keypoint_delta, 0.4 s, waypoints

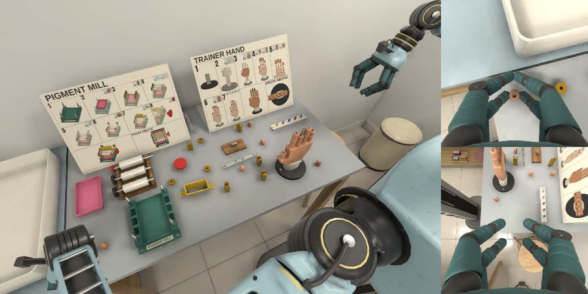R 442 439 578, -46 87 -20, -40 0 92, 26, tips 18 -21 131, 19 21 131, -19 21 131, -19 -21 131. L -428 631 91, -51 86 -7, -14 0 99, 0, tips 19 5 131, 19 -8 131, -19 -15 131, -19 15 131. Base. Camera 676, -3 79 62, 100 3 0

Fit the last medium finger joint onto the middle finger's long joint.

Rt500500500i500500500m500500500r500500500 L568429530557521535541521536t500498499i500504499m500504499r500496499 B500500500
